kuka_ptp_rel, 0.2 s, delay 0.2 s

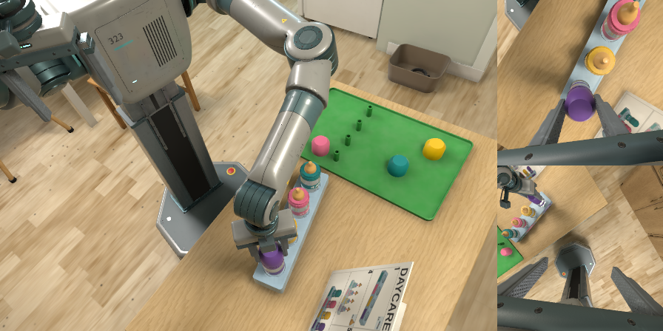R joints 135 49 -84 127 -41 101 -65, 337 -218 545, 0 0 -100, -50 -87 -1, 128. L joints 90 1 -104 70 94 -77 -141, 655 -76 145, 0 1 -100, 50 87 1, 56. Torso joints 846. Base. Camera 946 -227 998, -51 26 -82, 63 76 -14

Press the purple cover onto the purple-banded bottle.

R: PTP_REL {A1 -0.06, A2 0.01, A3 -0.03, A4 -0.09, A5 -0.06, A6 0.05, A7 -0.09}
L: PTP_REL {A1 -0.03, A2 -0.06, A3 0.02, A4 -0.18, A5 0.03, A6 -0.04, A7 -0.12}
L: GRIP(46.8)
